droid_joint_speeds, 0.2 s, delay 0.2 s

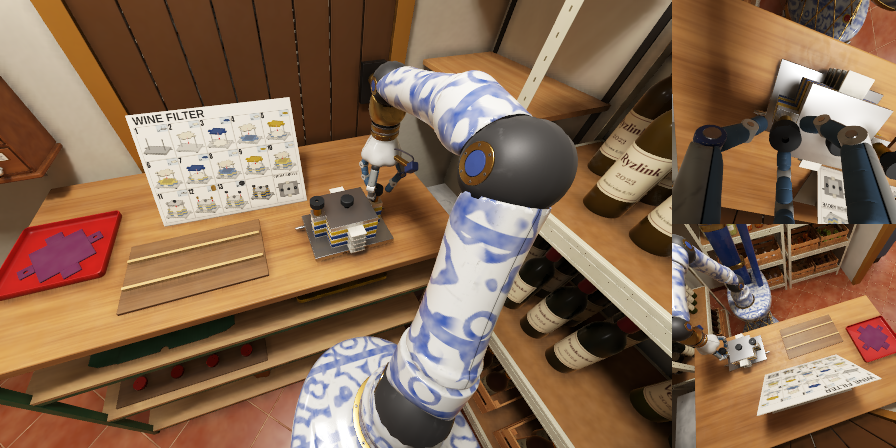R joints 48 22 45 88 -16 77 -82, 500 -116 142, -1 0 -100, 17 98 0, 43, tips 0 -30 146, 25 15 146, -26 15 147. Torso joints 420. Base. Camera 16 129 593, 65 -18 -74, -27 -96 0

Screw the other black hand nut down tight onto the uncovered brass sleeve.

[0.24, 0.18, 0.41, -0.05, -0.21, 0.11, -2.03, 0.77, 0.000, 0.022, -0.001, -0.019, -0.010, 0.002, 0.023, -0.013, 0.003, 0.000, 0.000, 0.000, 0.00]
